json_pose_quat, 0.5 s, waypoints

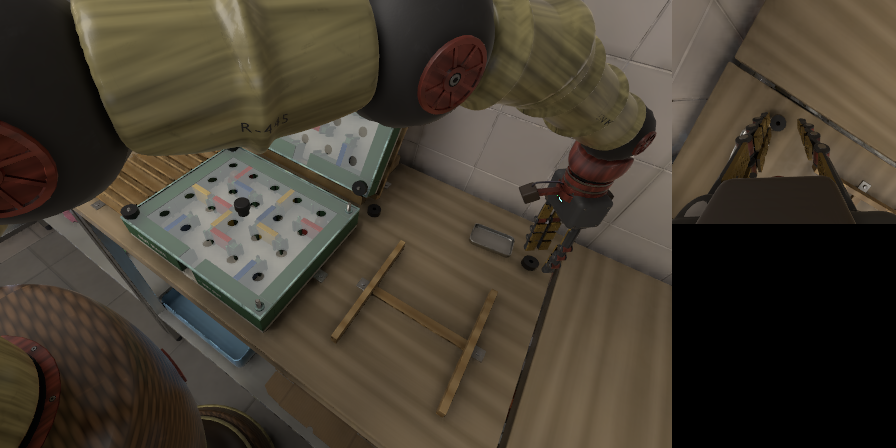R 809 -348 922, 7 -12 -99, -73 -68 3, 44. Base. Camera 220 -294 1453, 51 41 -76, 67 -74 5
{"arm": {"position": [0.809, -0.348, 0.922], "rotation": [0.042, 0.914, -0.399, 0.058], "gripper": 0.044}, "base": [0.000, 0.000, 0.000]}

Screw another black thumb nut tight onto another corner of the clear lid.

{"arm": {"position": [0.810, -0.347, 0.910], "rotation": [0.043, 0.914, -0.398, 0.063]}}
